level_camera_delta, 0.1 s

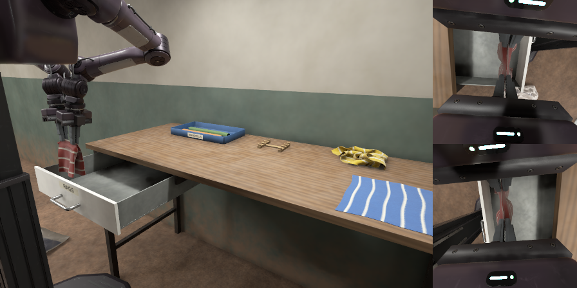R -549 269 946, -18 98 4, 55 7 83, 2. L -616 270 991, 10 98 -16, -55 -8 -83, 3. Base. Camera 1202, 0 28 96, 100 0 0

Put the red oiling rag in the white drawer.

R490520488497501502498 L489520489497501502497 B500500500
